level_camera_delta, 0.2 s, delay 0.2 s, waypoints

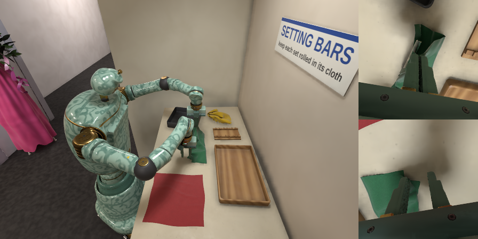R -1 730 700, -1 100 0, -100 -1 9, 30. L 70 668 903, -1 100 -1, 100 1 -8, 2. Base. Camera 786, -3 57 82, 100 5 0

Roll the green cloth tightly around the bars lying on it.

R500500500501500500500 L502499500500500501501 B500500500
